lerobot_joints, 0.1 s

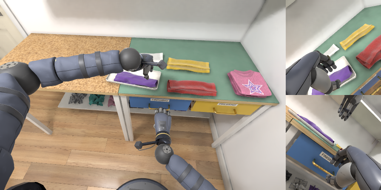R joints -1 15 -49 101 -65 -48 80, 483 -39 764, 64 2 -77, 77 3 64, 30, tips 15 25 124, 21 69 125, 4 69 125, -12 70 121, -27 72 109. L joints 77 29 -86 100 37 -64 71, 607 21 952, 15 -12 -98, -96 20 -17, 31, tips 15 -24 124, 21 -69 125, 4 -69 126, -12 -70 121, -28 -72 110. Torso joints 696. Base. Head 5 52. Camera 125 6 1401, 61 5 -79, 9 -100 0
{"right_j1.pos": -1.3, "right_j2.pos": 14.9, "right_j3.pos": -48.6, "right_j4.pos": 100.9, "right_j5.pos": -64.6, "right_j6.pos": -48.4, "right_j7.pos": 79.5, "right_grip.pos": 31, "right_thumb_x.pos": 15.0, "right_thumb_y.pos": 24.6, "right_thumb_z.pos": 124.3, "right_index_x.pos": 20.9, "right_index_y.pos": 69.3, "right_index_z.pos": 125.2, "right_middle_x.pos": 3.9, "right_middle_y.pos": 69.2, "right_middle_z.pos": 124.9, "right_ring_x.pos": -12.4, "right_ring_y.pos": 69.8, "right_ring_z.pos": 121.3, "right_little_x.pos": -27.1, "right_little_y.pos": 71.5, "right_little_z.pos": 109.4, "left_j1.pos": 76.8, "left_j2.pos": 28.7, "left_j3.pos": -86.0, "left_j4.pos": 100.3, "left_j5.pos": 37.0, "left_j6.pos": -64.4, "left_j7.pos": 70.7, "left_grip.pos": 32, "left_thumb_x.pos": 15.0, "left_thumb_y.pos": -23.8, "left_thumb_z.pos": 124.2, "left_index_x.pos": 20.8, "left_index_y.pos": -69.5, "left_index_z.pos": 125.4, "left_middle_x.pos": 3.7, "left_middle_y.pos": -69.4, "left_middle_z.pos": 125.6, "left_ring_x.pos": -12.3, "left_ring_y.pos": -69.7, "left_ring_z.pos": 121.5, "left_little_x.pos": -27.6, "left_little_y.pos": -72.1, "left_little_z.pos": 109.6, "t1.pos": 696.2, "forward.pos": 0.0, "left.pos": 0.0, "turn_left.pos": 0.0, "pan.pos": 4.9, "tilt.pos": 51.9}

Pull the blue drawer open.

{"right_j1.pos": 2.0, "right_j2.pos": 13.2, "right_j3.pos": -47.6, "right_j4.pos": 94.6, "right_j5.pos": -64.9, "right_j6.pos": -45.6, "right_j7.pos": 82.1, "right_grip.pos": 21, "right_thumb_x.pos": 15.5, "right_thumb_y.pos": 30.5, "right_thumb_z.pos": 123.3, "right_index_x.pos": 20.9, "right_index_y.pos": 66.8, "right_index_z.pos": 124.7, "right_middle_x.pos": 3.9, "right_middle_y.pos": 68.2, "right_middle_z.pos": 124.9, "right_ring_x.pos": -12.4, "right_ring_y.pos": 67.8, "right_ring_z.pos": 121.3, "right_little_x.pos": -27.0, "right_little_y.pos": 69.6, "right_little_z.pos": 109.4, "left_j1.pos": 76.8, "left_j2.pos": 28.7, "left_j3.pos": -86.0, "left_j4.pos": 100.2, "left_j5.pos": 37.0, "left_j6.pos": -64.4, "left_j7.pos": 70.7, "left_grip.pos": 32, "left_thumb_x.pos": 14.8, "left_thumb_y.pos": -23.3, "left_thumb_z.pos": 124.7, "left_index_x.pos": 20.7, "left_index_y.pos": -69.7, "left_index_z.pos": 125.4, "left_middle_x.pos": 3.6, "left_middle_y.pos": -69.1, "left_middle_z.pos": 125.0, "left_ring_x.pos": -12.9, "left_ring_y.pos": -70.0, "left_ring_z.pos": 121.1, "left_little_x.pos": -27.6, "left_little_y.pos": -72.3, "left_little_z.pos": 109.6, "t1.pos": 696.2, "forward.pos": 0.2, "left.pos": 0.0, "turn_left.pos": 0.0, "pan.pos": 4.9, "tilt.pos": 51.9}
